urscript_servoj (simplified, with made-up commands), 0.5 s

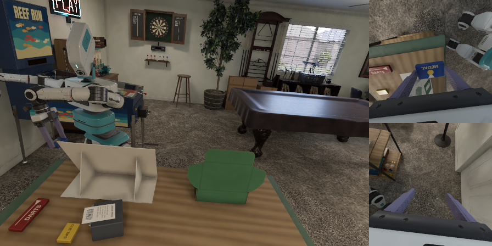R joints 127 93 -117 73 -74 80 -48, 434 -615 959, 42 22 -88, 47 -88 0, 105. L joints 117 32 -106 101 -67 101 4, 407 188 997, -14 24 -96, -87 -49 0, 89. Torso joints 324. Base. Camera 921 1194 1548, -82 -43 -38, -50 86 9
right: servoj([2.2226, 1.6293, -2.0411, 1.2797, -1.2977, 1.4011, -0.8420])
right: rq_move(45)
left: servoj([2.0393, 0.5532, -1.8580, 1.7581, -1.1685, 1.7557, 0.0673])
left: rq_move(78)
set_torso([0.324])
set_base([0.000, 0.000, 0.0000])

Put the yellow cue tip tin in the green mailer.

right: servoj([2.2232, 1.6297, -2.0405, 1.2820, -1.2990, 1.4010, -0.8404])
left: servoj([2.0395, 0.5543, -1.8583, 1.7588, -1.1695, 1.7553, 0.0671])
left: rq_move(97)
set_base([0.001, 0.000, 0.0553])
